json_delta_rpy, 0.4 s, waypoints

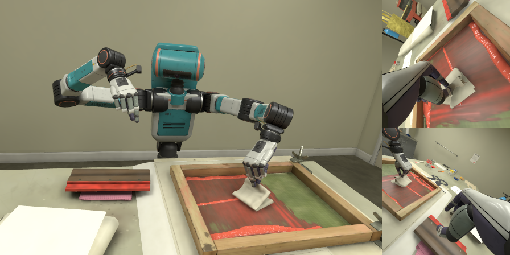R 580 -240 207, 17 21 -96, 96 17 21, 21, tips 15 20 122, 15 75 123, 6 36 87, -9 31 78, -18 33 70. L 766 136 61, 14 24 -96, -33 93 18, 0, tips 15 -46 120, 16 -60 122, 7 -33 71, -8 -28 64, -17 -31 56. Camera 1466 -302 504, -90 26 -34, 24 96 10

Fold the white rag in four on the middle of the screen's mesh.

{"right": {"position": {"x": -0.1, "y": 1.1, "z": -0.1}, "rotation": {"roll": -0.2, "pitch": 0.3, "yaw": 0.1}, "thumb": {"thumb_x": 0.1, "thumb_y": 0.0, "thumb_z": 0.0}, "index": {"index_x": -0.1, "index_y": 0.3, "index_z": 0.0}, "middle": {"middle_x": -0.4, "middle_y": 0.4, "middle_z": -0.7}, "ring": {"ring_x": 0.0, "ring_y": -0.1, "ring_z": -0.3}, "little": {"little_x": 0.2, "little_y": 0.2, "little_z": 0.5}}, "left": {"position": {"x": -0.8, "y": 1.2, "z": 0.0}, "rotation": {"roll": -0.2, "pitch": 0.0, "yaw": 0.0}, "thumb": {"thumb_x": 2.0, "thumb_y": -13.1, "thumb_z": -6.0}, "index": {"index_x": 2.4, "index_y": 14.7, "index_z": -4.4}, "middle": {"middle_x": 0.1, "middle_y": 0.1, "middle_z": -1.1}, "ring": {"ring_x": -0.2, "ring_y": -0.1, "ring_z": -1.4}, "little": {"little_x": 0.8, "little_y": 0.8, "little_z": 1.7}}}
